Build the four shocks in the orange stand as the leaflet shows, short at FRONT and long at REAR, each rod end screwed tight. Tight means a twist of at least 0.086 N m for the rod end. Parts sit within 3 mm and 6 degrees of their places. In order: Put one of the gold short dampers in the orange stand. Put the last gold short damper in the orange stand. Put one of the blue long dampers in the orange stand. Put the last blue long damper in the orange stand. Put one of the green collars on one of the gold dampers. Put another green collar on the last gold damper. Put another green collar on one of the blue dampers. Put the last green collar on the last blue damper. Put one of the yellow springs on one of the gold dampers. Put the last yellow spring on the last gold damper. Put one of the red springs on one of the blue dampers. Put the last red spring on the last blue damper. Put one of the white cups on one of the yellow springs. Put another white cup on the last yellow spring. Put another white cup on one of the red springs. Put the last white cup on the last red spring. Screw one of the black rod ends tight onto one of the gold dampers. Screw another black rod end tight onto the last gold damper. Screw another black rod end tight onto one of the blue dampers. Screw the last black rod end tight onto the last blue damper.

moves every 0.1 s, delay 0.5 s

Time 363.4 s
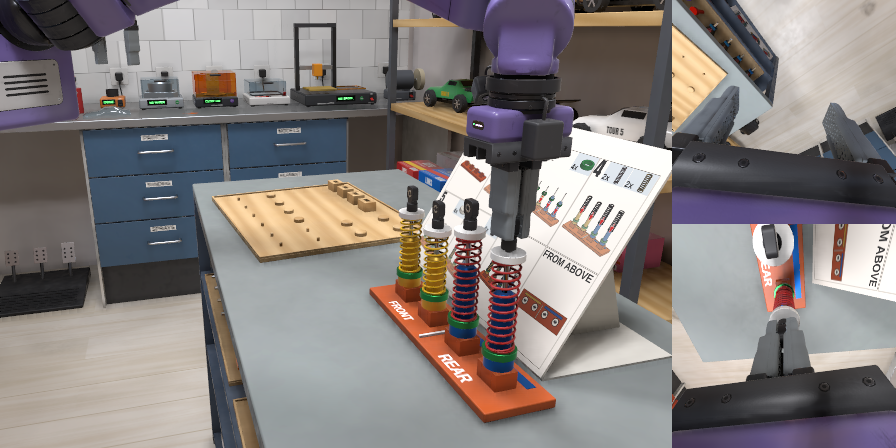C518 R546546401500600500594500535008e483466450 L377514602500600500413500550094e313424560

hold
hold
hold
R500501500500500500524
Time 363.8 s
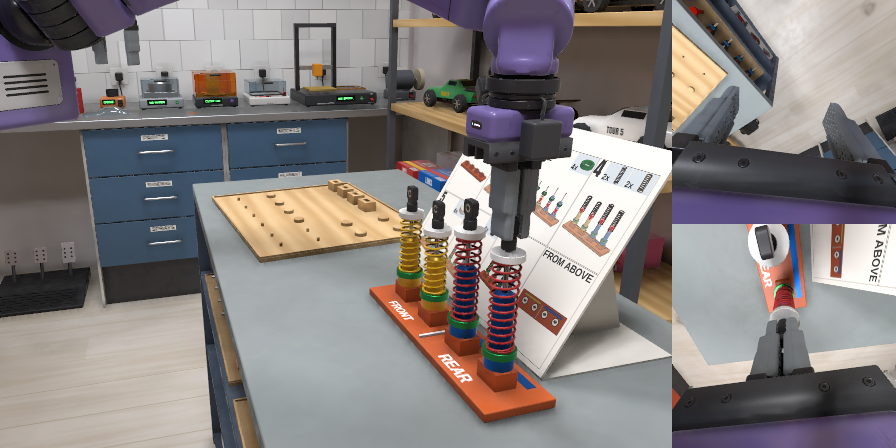C518 R546546401500600500595500531008e483466451 L377514602500600500413500550094e313424560

hold
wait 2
R500500500500496500500
R500499500500475500500
R500499500500451500500
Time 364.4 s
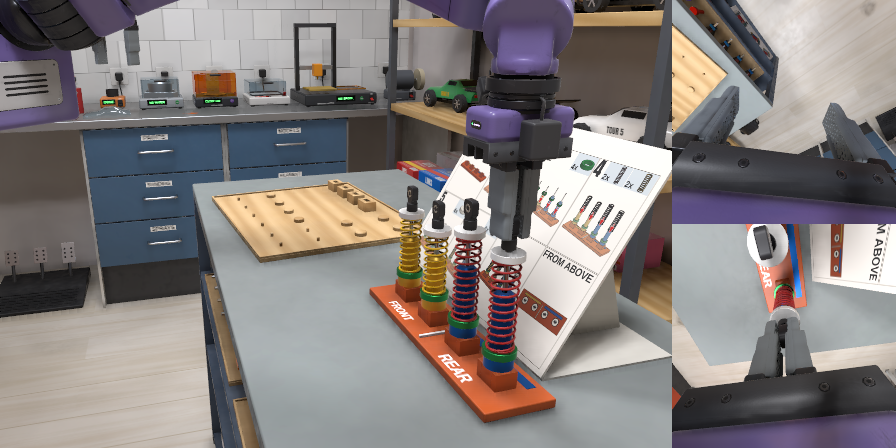C518 R546547401500600500595500531032e483466451 L377514602500600500413500550094e313424560

R500499500500433500500
R500500500500427500500e499498496
R500500500500425500500
R499500500500425500500
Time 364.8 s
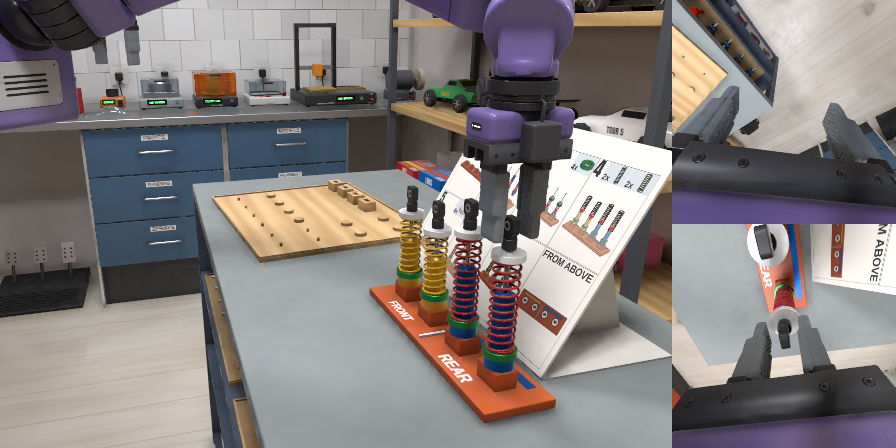C518 R546547401500600500593500538032e483466450 L377514602500600500413500550094e313424560

R499500500500425500500
R499500500500425500500
R500500499500425500500e498498494
R500500500500425500500
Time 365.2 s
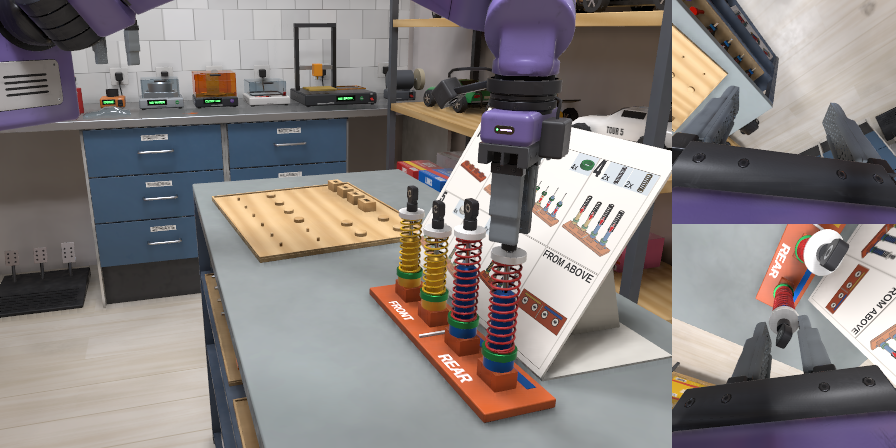C518 R547547401500600500535500594032e482465449 L377514602500600500413500550094e313424560

R500500500500425500500
R500500500500425499500
R500499500500425499500
R499499500500430499500
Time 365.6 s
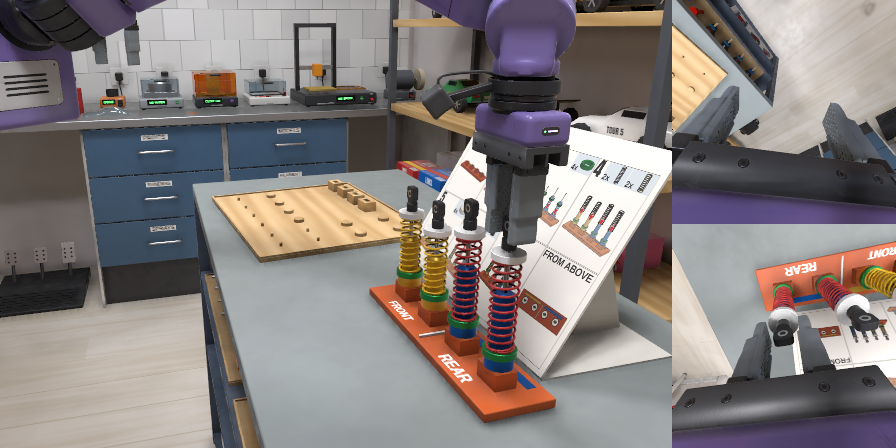C518 R546547401500600500448500585032e481464446 L377514602500600500413500550094e313424560

R499499500500450500500
R500500500500474500468
hold
hold
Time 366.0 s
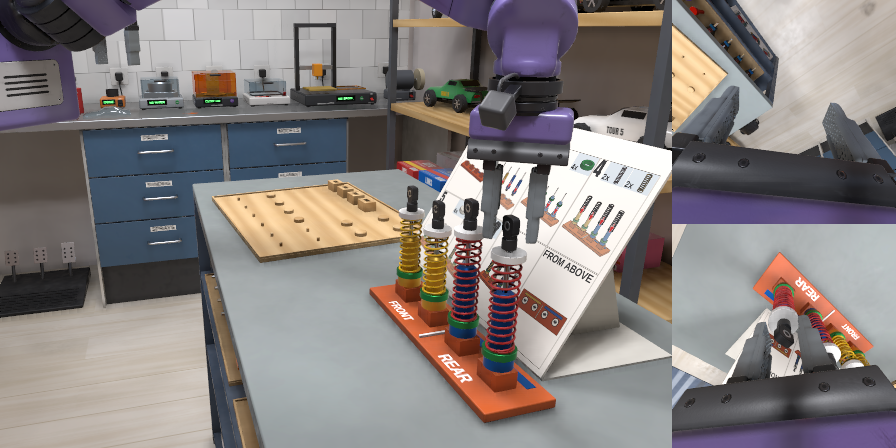C518 R547547401500600500401500513032e480462443 L377514602500600500413500550094e313424560

hold
hold
hold
R500500500500525500500e503503507
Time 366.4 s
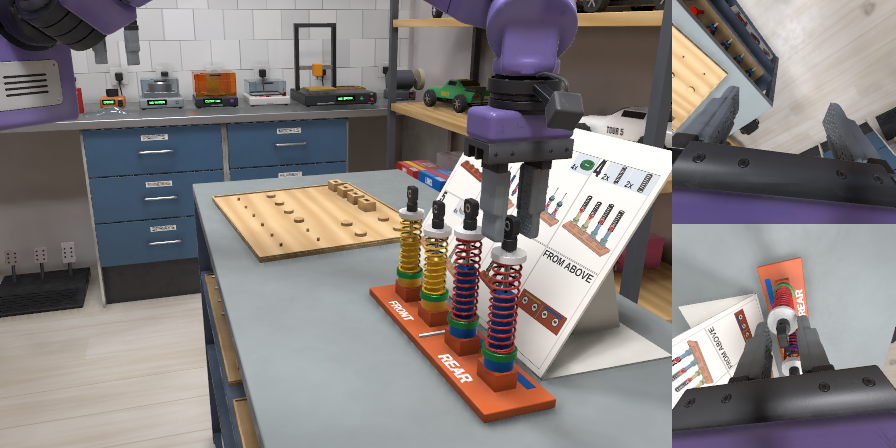C518 R546547401500600500405500469008e479461442 L377514602500600500413500550094e313424560

R500500500500550500500
R500500500500569500500
R500500500500574500500
R499500500500575500500
R499500500500575500500
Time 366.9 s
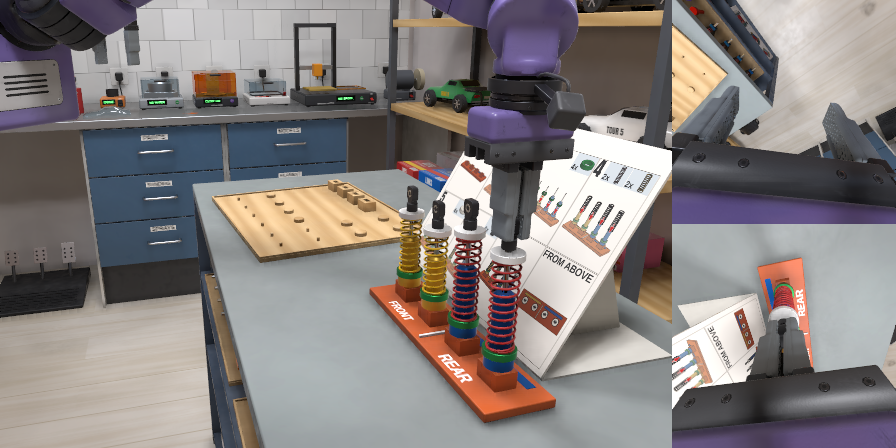C518 R546547401500600500403500474008e480462442 L377514602500600500413500550094e313424560

R500500500500575501500
R500500500500575501500e503507509
R500500500500575501500
R500500500500575500500
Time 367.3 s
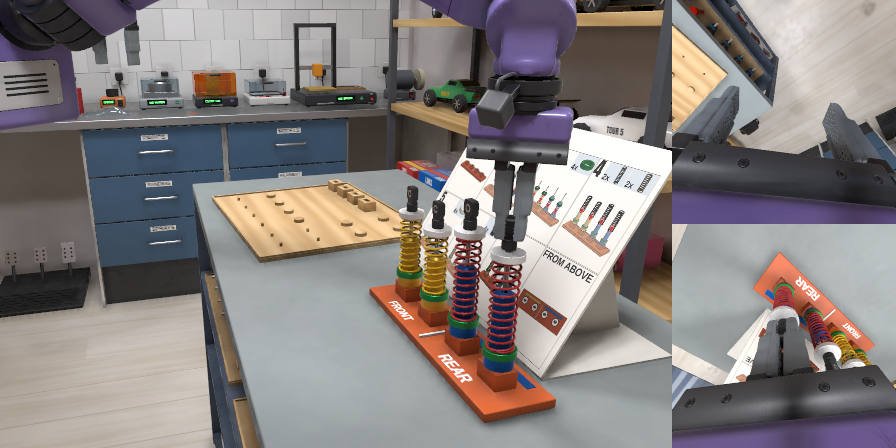C518 R546547401500600500417500556008e481463445 L377514602500600500413500550094e313424560

R500500500500575500500
R499500500500575500500
R499500500500575500500
R500500500500570500500
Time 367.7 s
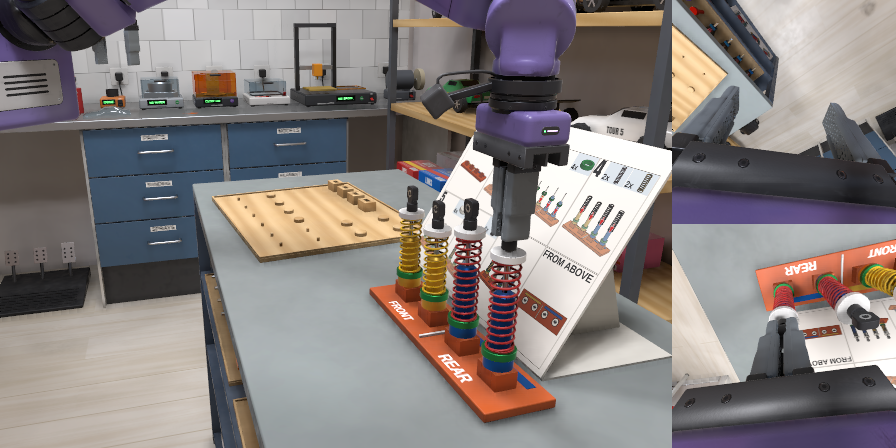C518 R546547401500600500492500600008e482465448 L377514602500600500413500550094e313424560

R500500500500550501500e502506503
hold
hold
hold
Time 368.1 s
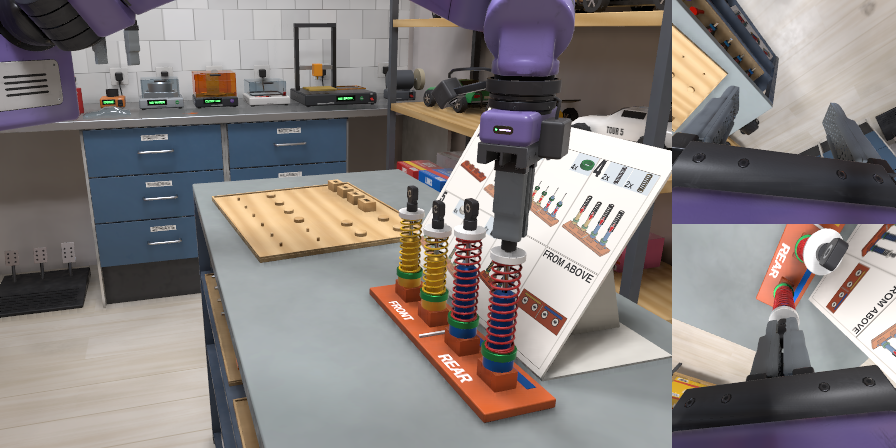C518 R546547401500600500573500569008e483466450 L377514602500600500413500550094e313424560

hold
R499500500500500500524
hold
hold
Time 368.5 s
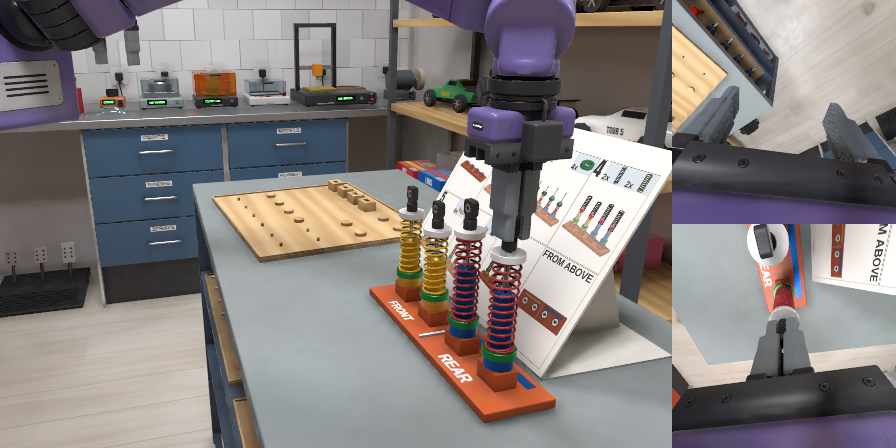C518 R547547401500600500595500531008e483467450 L377514602500600500413500550094e313425560

hold
hold
hold
R500500500500496500500
R500500500500475500500
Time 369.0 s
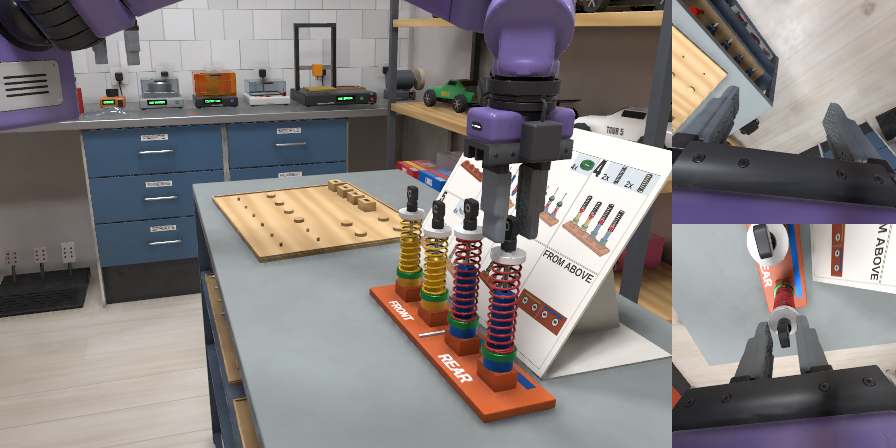C518 R546547401500600500595500531032e483467451 L377514602500600500413500550094e313425560

R500500500500451500500
R500500500500434500500
R500500500500427500500e499497496
R500500500500426500500
R499500500500425500500
R499500500500425500500
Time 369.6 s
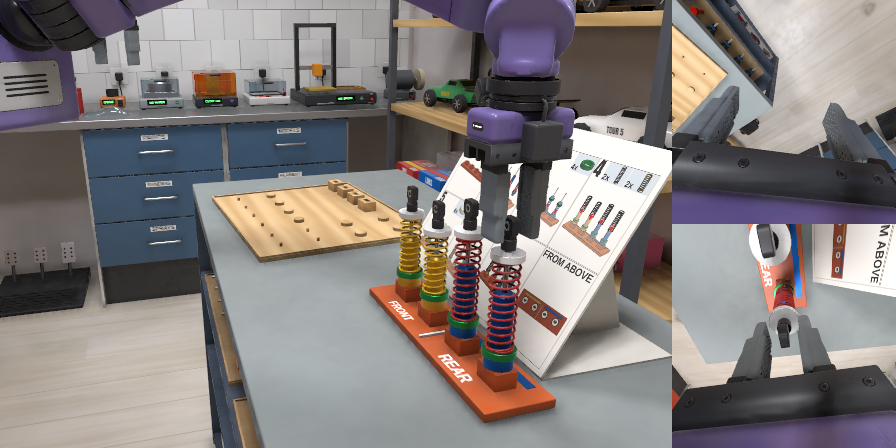C518 R546547401500600500589500545032e483466450 L377514602500600500413500550094e313425560

R499500500500425500500
R500499500500425500500e498497495
R500499500500425500500
R500499500500425500500
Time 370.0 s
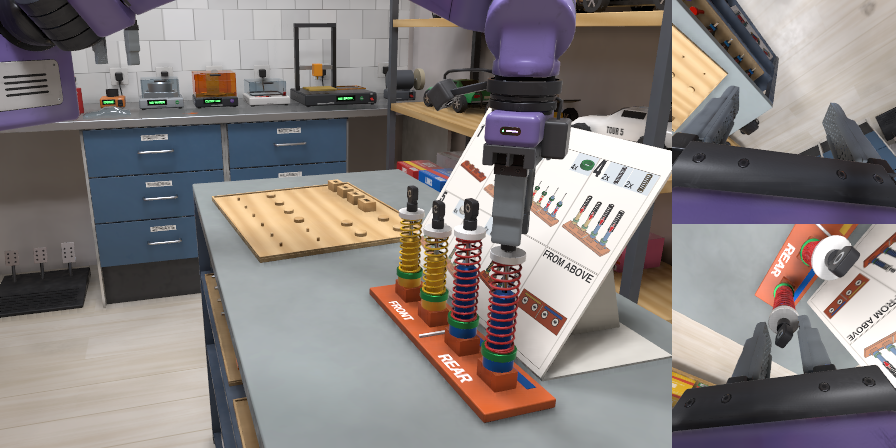C518 R547547401500600500524500597032e482465448 L377514602500600500413500550094e313424560

R500500500500425500500
R500500500500425499500
R500500500500429499500
R499500500500450500500
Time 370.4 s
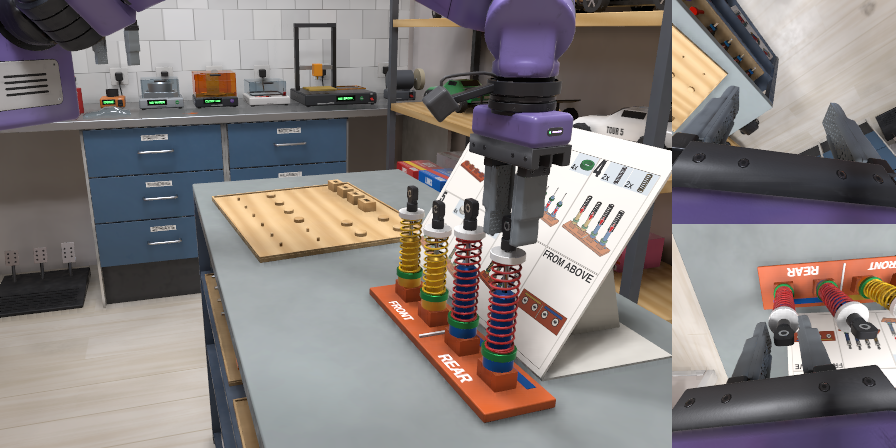C518 R546547401500600500439500579032e481464446 L377514602500600500413500550094e313424560

R500500500500474500468
hold
hold
hold
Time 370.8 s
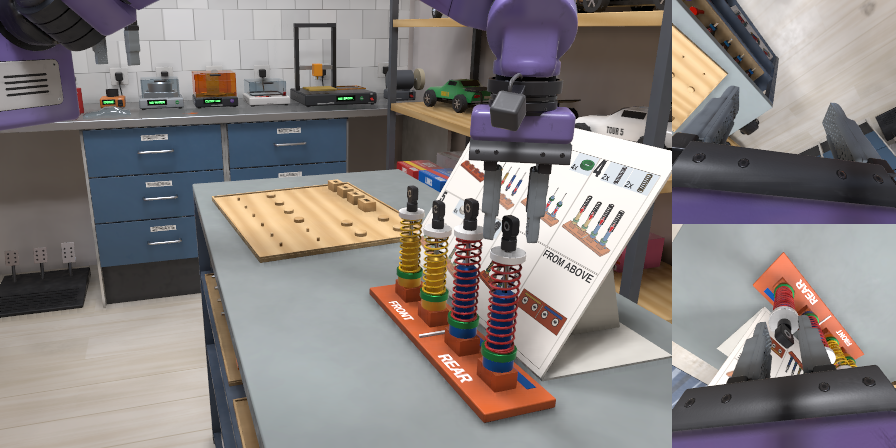C518 R547547401500600500400500502032e480462443 L377514602500600500413500550094e313424560

hold
hold
R500500500500525500500e503503507
R500500500500550500500
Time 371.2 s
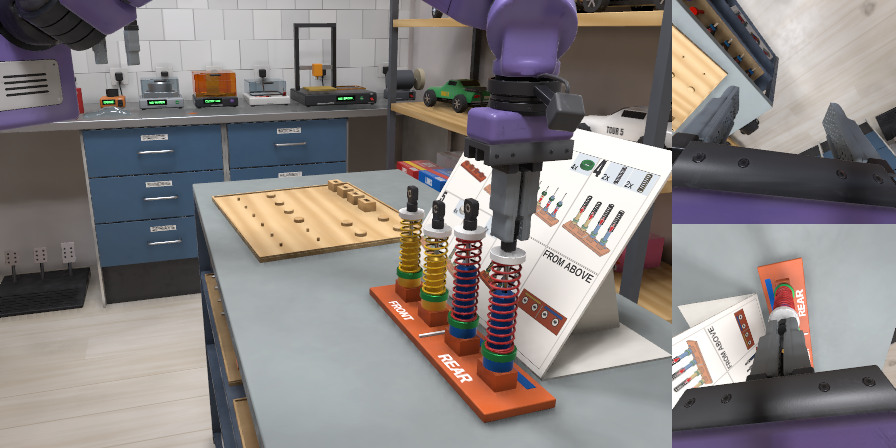C518 R546547401500600500405500469008e480462442 L377514602500600500413500550094e313424560

R500500500500569500500
R500500501500574500500
R500500500500575500500
R500500500500575500500
R500500500500575500500
R500500500500575501500e502506508
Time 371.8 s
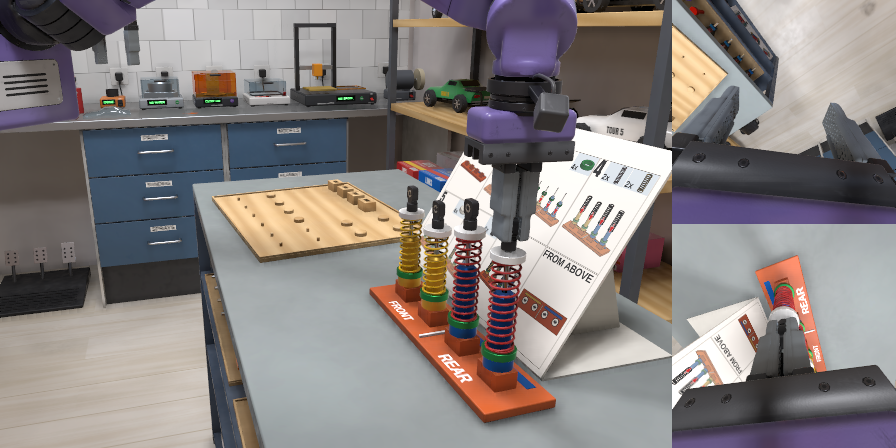C518 R546547401500600500400500503008e481463444 L377514602500600500413500550094e313424560

R500500500500575501500
R500500500500575500500
R500500500500575500500
R499500500500572500500
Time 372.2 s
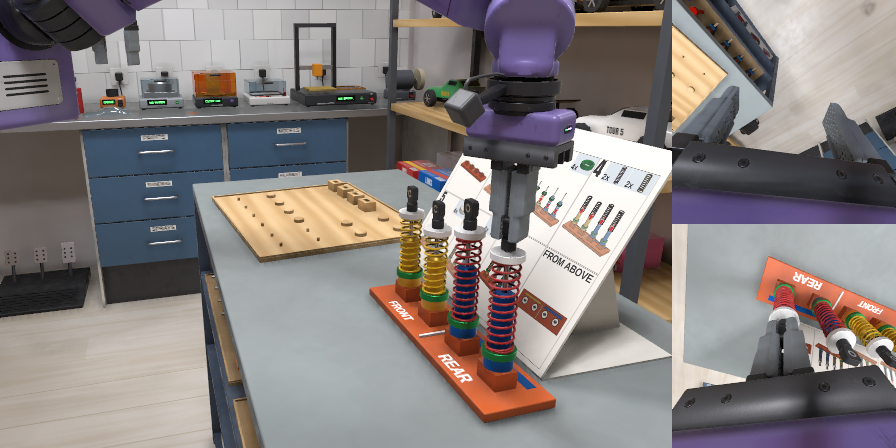C518 R546547401500600500440500580008e481464447 L377514602500600500413500550094e313424560

R500500500500558500500
R500500500500542500500e502504504
R500500500500531500500
R500500500500526500500
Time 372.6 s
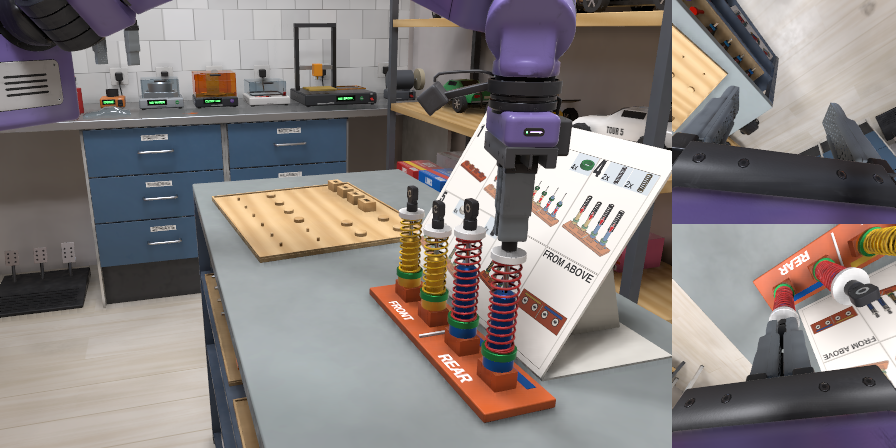C518 R547547401500600500525500597008e482465449 L377514602500600500413500550094e313424560

R500500500500525500500
R500500500500523500500
R500500500500516500500
hold
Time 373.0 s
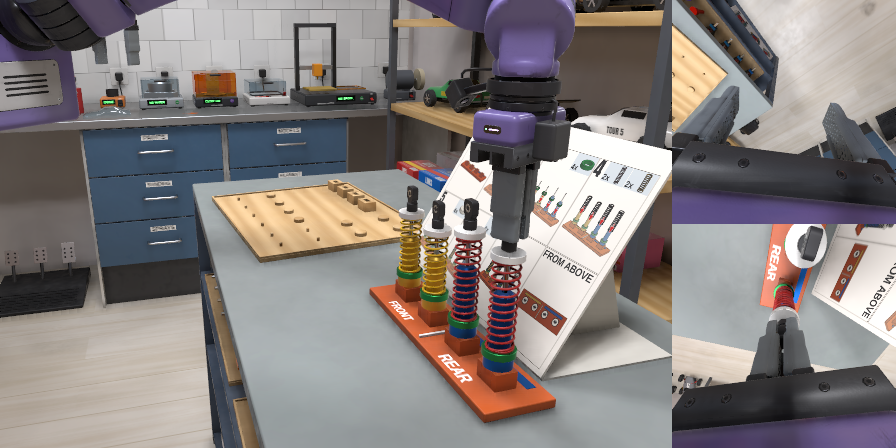C518 R546547401500600500579500561008e483466450 L377514602500600500413500550094e313424560

hold
hold
hold
R499500500500500500524
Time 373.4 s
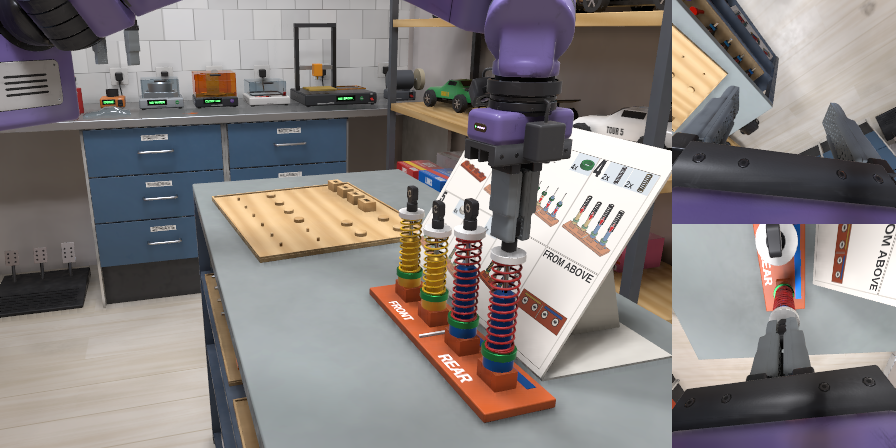C518 R546547401500600500594500535008e483467450 L377514602500600500413500550094e313424560

hold
hold
hold
R500499500500496500500
R500499500501475500500
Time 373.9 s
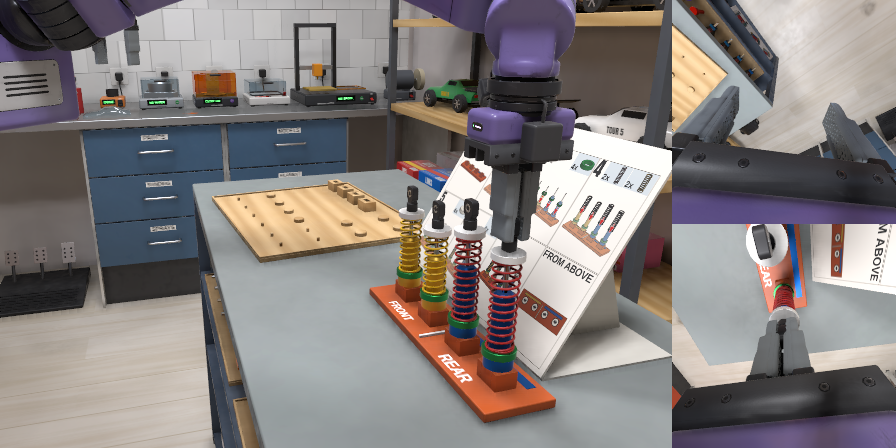C518 R547547401500600500595500531008e483467450 L377514602500600500413500550094e313424560

R500499500501451500500
R500500500500434500500e499498497
R500500500500427499500
R500500500500426500500
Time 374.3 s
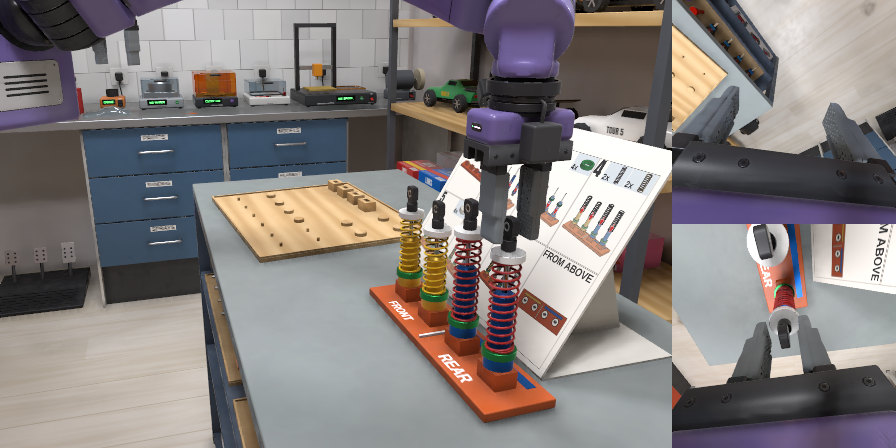C518 R546547401500600500595500532032e483467450 L377514602500600500413500550094e313424560

R500500500500425500500
R499500500500425500500e498497496
R499500500500425500500
R499500500500425500500
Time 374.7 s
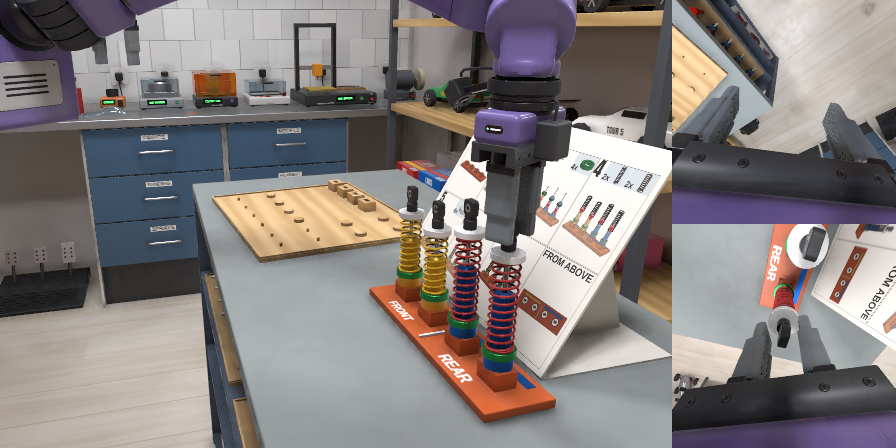C518 R546547401500600500555500584032e482466449 L377514602500600500413500550094e313425560

R500500500500425499500
R500500500500425499500
R500500500500425499500e497495495
R500499500500425500500
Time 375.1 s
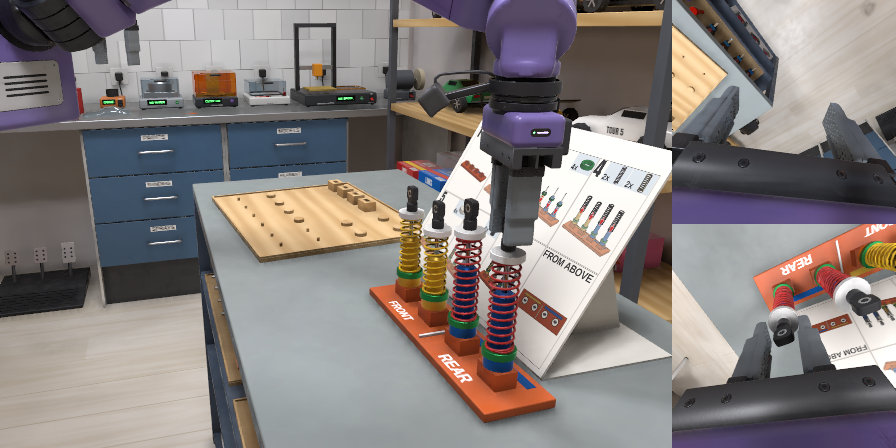C518 R546547401500600500469500595032e482465447 L377514602500600500413500550094e313425560

R500499500499429500500
R500499500500450500500
R500500500500474500468
hold
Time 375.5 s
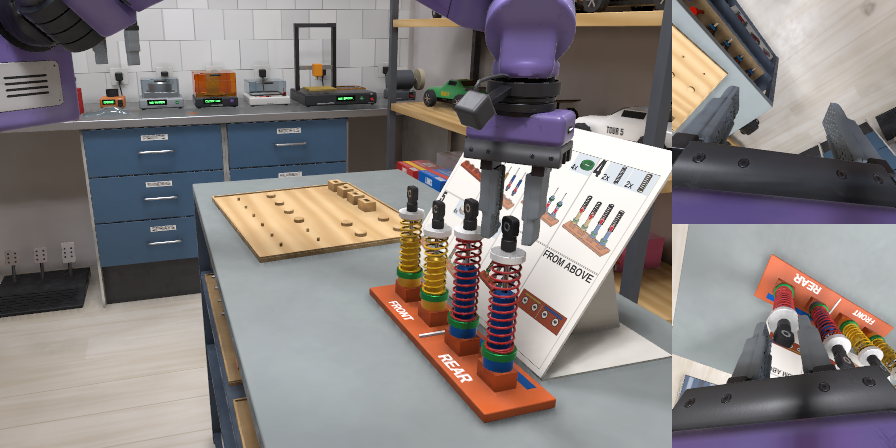C518 R546547401500600500406500535032e481463445 L377514602500600500413500550094e313425560

hold
hold
hold
hold
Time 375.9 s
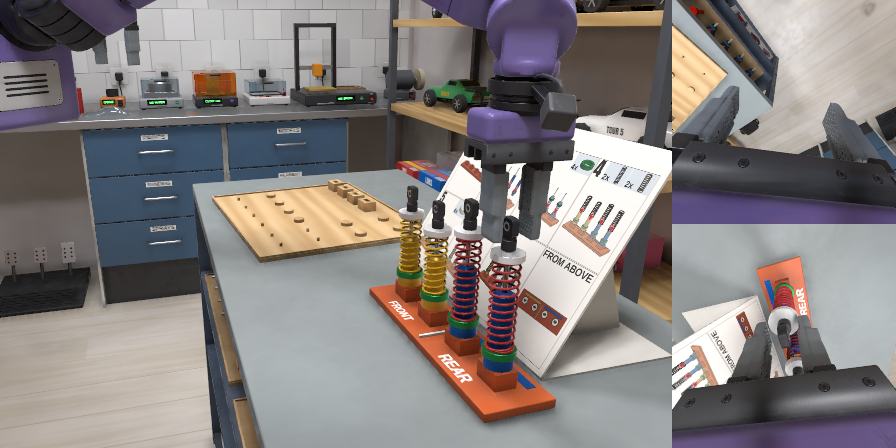C518 R546547401500600500405500470021e480462443 L377514602500600500413500550094e313425560

R499500500500525500500
R499500500500550500500
R500500500500569500500
R500500500500574500500
R500500500500575501500e504507510
R500500500500575500500
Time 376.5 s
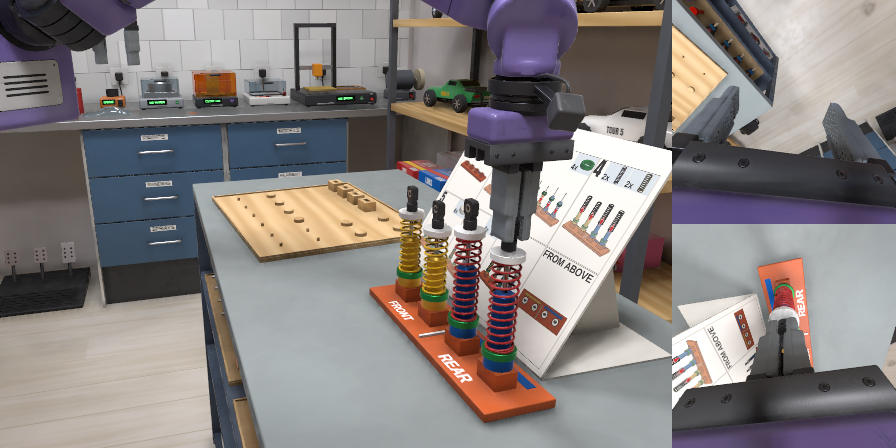C518 R546547401500600500403500474008e480462443 L377514602500600500413500550094e313424560

R500500500500575501500
R500500500500575500500
R500500500500575500500
R500500500500575500500
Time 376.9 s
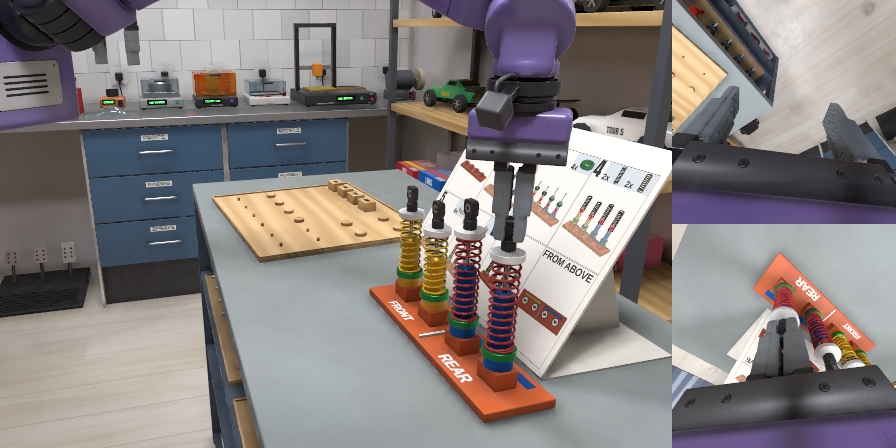C518 R546547401500600500417500556008e481463445 L377514602500600500413500550094e313424560

R500500500500575500500
R500500500500572500500e503506506
R500500500500558500500
R500500500500542500500
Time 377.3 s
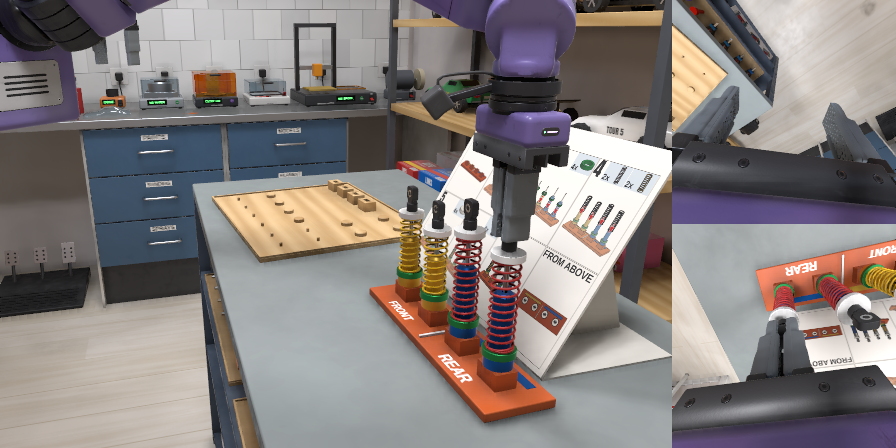C518 R546547401500600500492500600008e482465448 L377514602500600500413500550094e313424560

R500500500500531500500
R500500500500526500500
R500500500500525500500
R500500500500523500500
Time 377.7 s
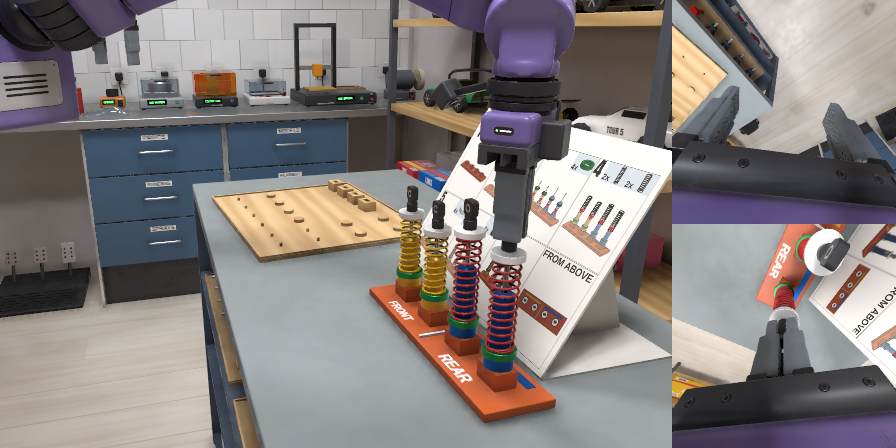C518 R546547401500600500569500572008e483466450 L377514602500600500413500550094e313425560

R500500500500516500500
hold
hold
hold
